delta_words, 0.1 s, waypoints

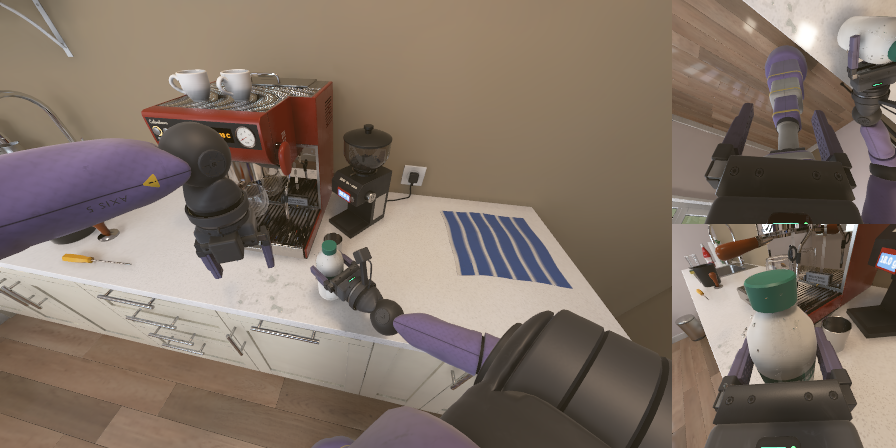R -20 421 333, -65 5 76, 76 0 65, 63. L -144 280 219, 0 100 -1, 97 0 26, 68. Camera 544, 0 67 75, 100 0 0

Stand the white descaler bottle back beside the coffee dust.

R right 20 away 10 cw 5 close 5 L right 0
